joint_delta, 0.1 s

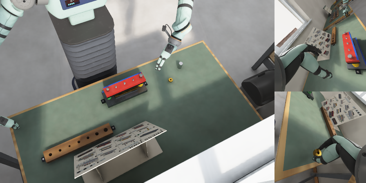R joints 11 56 -12 51 123 -73 -66, 379 -542 39, 0 -1 -100, 71 71 0, 11, tips 13 22 104, 12 55 105, 5 37 54. L joints 62 80 -75 103 129 -37 -27, 469 249 265, 4 -17 -99, -59 79 -16, 69, tips 13 2 105, 20 -80 105, 5 -81 105. Torso joints 426. Base. Camera 976 -177 1229, -39 23 -89, 44 90 4

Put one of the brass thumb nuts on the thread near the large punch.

R495507502512503498509489t502517495i503484495m500501499 L500499500499500500500499t500501500i500499500m500500500 B500500500
